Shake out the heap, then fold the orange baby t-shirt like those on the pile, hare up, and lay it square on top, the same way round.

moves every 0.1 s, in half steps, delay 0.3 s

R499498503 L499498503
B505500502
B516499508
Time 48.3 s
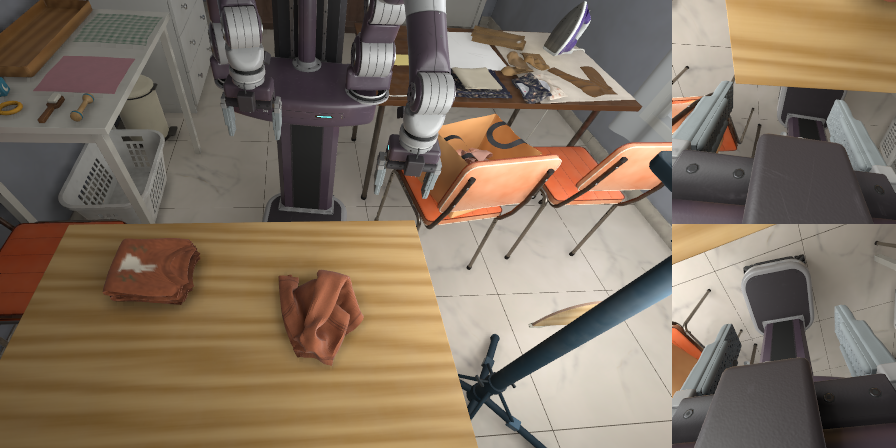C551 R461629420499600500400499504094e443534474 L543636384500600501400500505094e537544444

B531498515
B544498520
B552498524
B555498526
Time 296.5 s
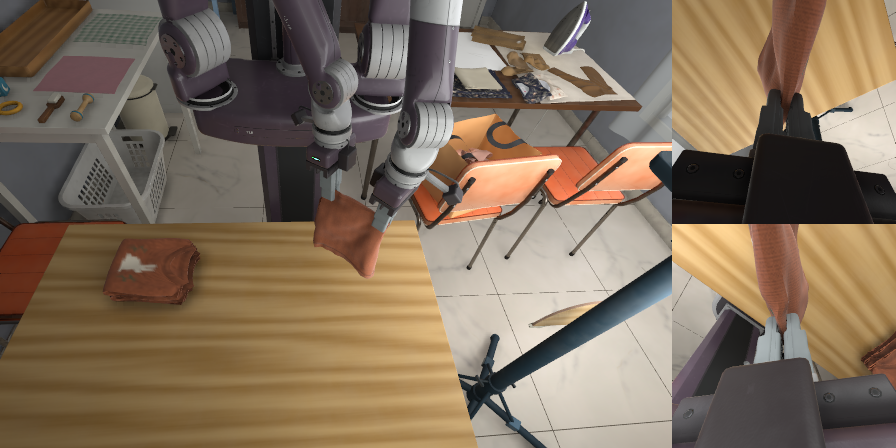C551 R506632376504599491444494417007e465523407 L530633358490600501561505579008e533523403

B503498469
B504497459
B505497450
B506497441
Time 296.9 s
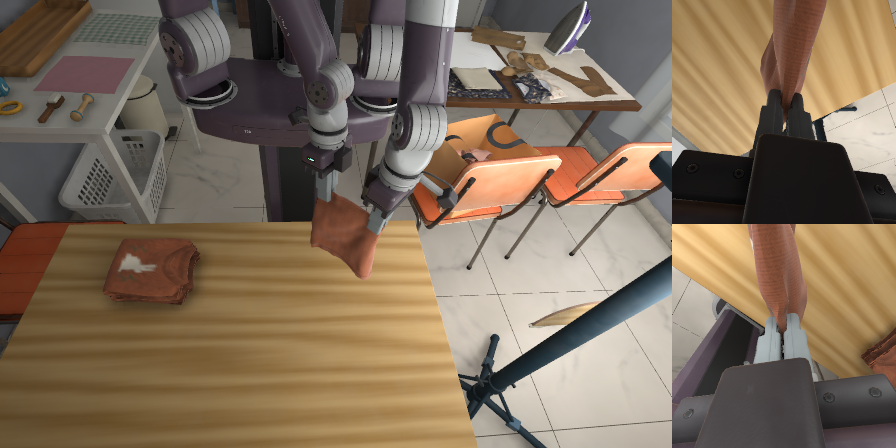C551 R501632374503599490438494421007e463523407 L523632354490599501566506575008e530523400

B507497434
B507496428
B508496424
B508495421
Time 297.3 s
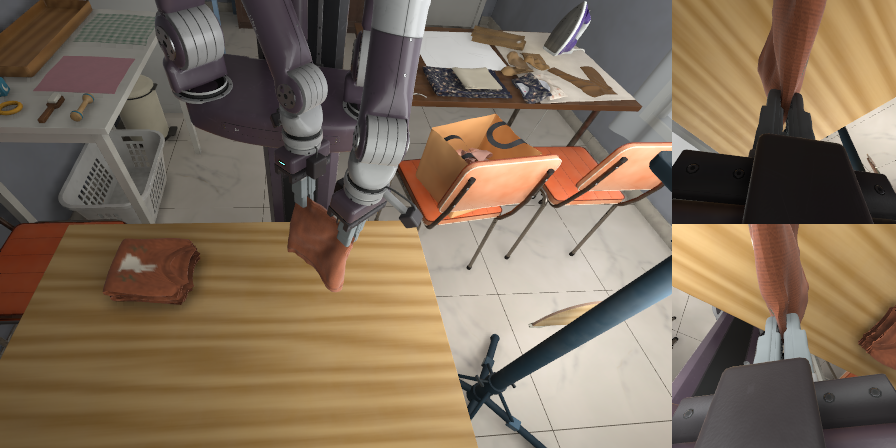C551 R486632369501599490425494434007e455523409 L505632345491600503579505561008e521523390

B508495420
B508495419
B508496421
B507496424
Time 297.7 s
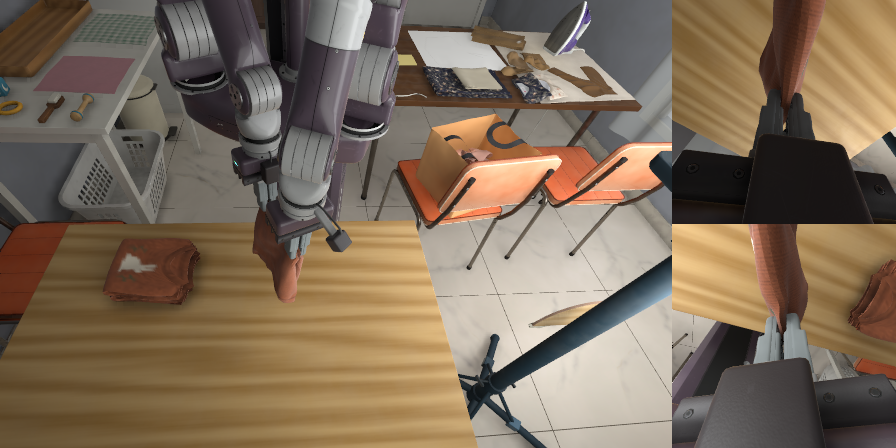C551 R466632367499599490412494453007e446523413 L479633339492600505591505541008e505523379

B507496428
R499498503 B506496435
B506497442
B505497449
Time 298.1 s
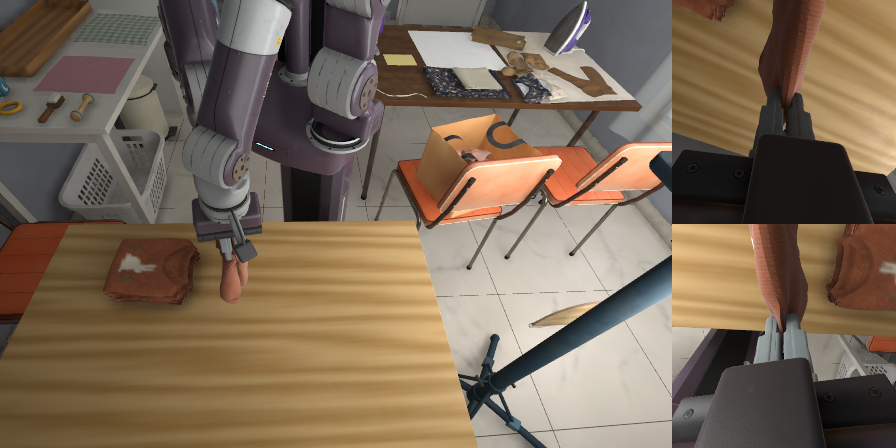C551 R448632369497599490404494474007e438523419 L455633340493600507598505520008e488523372

B504498458
B503498469
B502499480
B501500491
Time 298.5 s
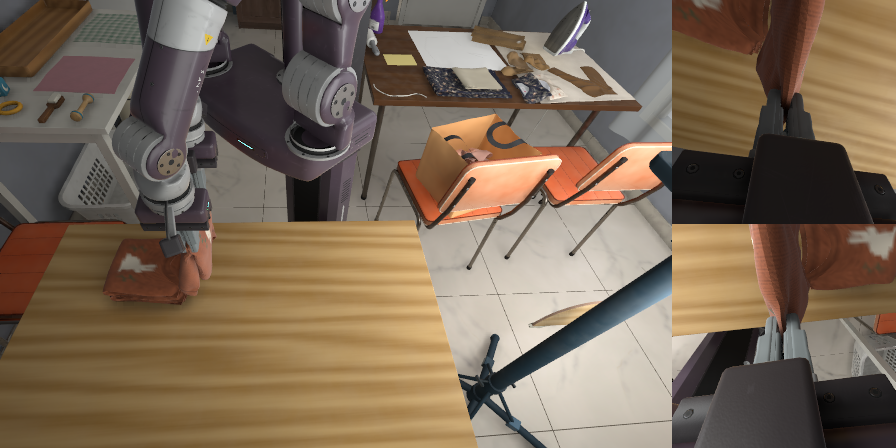C551 R436632373496599491401495488007e434523423 L439633343494600508600505506008e476523370

hold
hold
hold
hold
